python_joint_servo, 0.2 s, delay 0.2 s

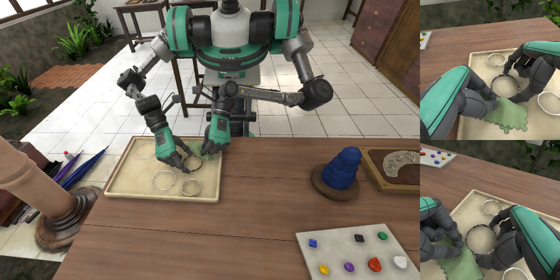R joints 48 51 -38 111 60 -57 46, 562 -125 20, -5 49 -87, 100 10 0, 40, tips 16 9 124, 15 85 125, 6 44 69, -10 41 61, -21 40 55. L joints 64 23 -67 113 19 -81 100, 524 -77 25, 13 -49 -86, -97 -26 0, 0, tips 14 -38 125, 17 -50 125, 6 -45 63, -10 -43 56, -22 -42 51. Torso joints 162. Base. Camera 951 39 515, -70 -14 -70, -11 99 -9
right.servo_j([0.842, 0.890, -0.671, 1.929, 1.042, -0.999, 0.799])
right.gripper.move(0.040)
right.move_thumb(0.016, 0.009, 0.124)
right.move_index(0.015, 0.085, 0.125)
right.move_middle(0.006, 0.044, 0.069)
right.move_ring(-0.010, 0.041, 0.061)
right.move_little(-0.021, 0.040, 0.055)
left.servo_j([1.122, 0.396, -1.169, 1.966, 0.333, -1.413, 1.743])
left.gripper.move(0.000)
left.move_thumb(0.014, -0.038, 0.125)
left.move_index(0.017, -0.050, 0.125)
left.move_middle(0.006, -0.045, 0.063)
left.move_ring(-0.010, -0.043, 0.056)
left.move_little(-0.022, -0.042, 0.051)
torso.move(0.162)
base.move(0.000, 0.000, 0.000)

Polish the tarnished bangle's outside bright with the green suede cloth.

right.servo_j([0.841, 0.890, -0.672, 1.928, 1.041, -0.997, 0.799])
right.gripper.move(0.026)
right.move_thumb(0.015, 0.014, 0.124)
right.move_index(0.015, 0.080, 0.125)
left.servo_j([1.132, 0.366, -1.170, 1.924, 0.331, -1.404, 1.736])
left.move_thumb(0.016, -0.053, 0.120)
left.move_index(0.019, -0.037, 0.119)
left.move_middle(0.006, -0.044, 0.063)
left.move_little(-0.021, -0.042, 0.051)
